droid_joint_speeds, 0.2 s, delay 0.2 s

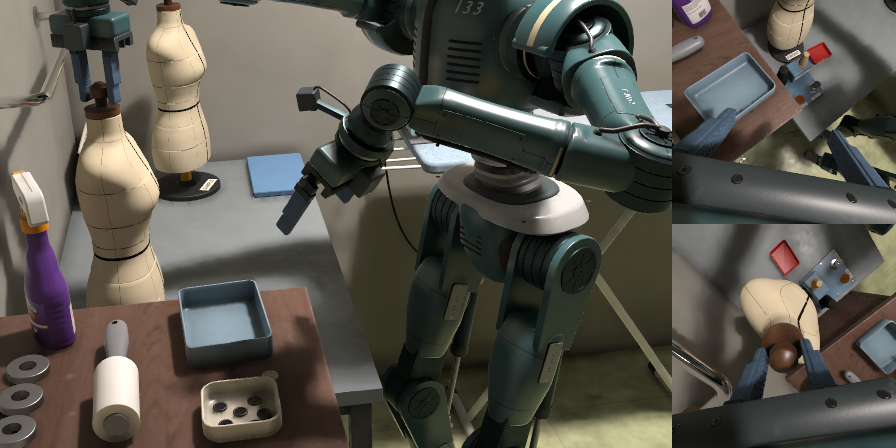R joints 103 10 -83 30 -91 106 163, 627 -178 465, 0 1 -100, -62 79 1, 39. L joints 68 62 -58 110 -81 73 -25, 467 194 377, 20 -54 -82, -94 -35 0, 110. Torso joints 486. Base. Camera 1001 1165 872, -45 -78 -42, -86 51 -3

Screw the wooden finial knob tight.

[0.00, -0.02, -0.01, -0.04, 0.00, 0.01, -1.35, 0.64, 0.00, 0.00, 0.00, 0.00, 0.00, 0.00, 0.00, 0.00, 0.000, 0.000, 0.000, 0.00]
